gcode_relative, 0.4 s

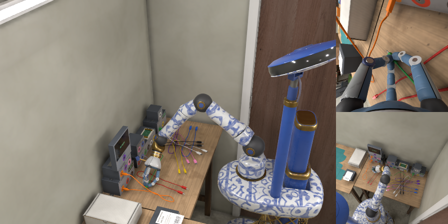R 596 153 862, 16 73 -66, -15 -65 -75, 2, tips 0 -5 143, 10 3 145, -11 3 146. Base. Camera 140 1453 2189, 20 -82 -54, -98 -21 -4

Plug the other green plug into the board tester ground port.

G91 G1 X-1.2 Y-5.7 Z21.9 A0.0 B0.0 C0.0 S2.3
M100 (index) -1.0 -0.8 -1.0
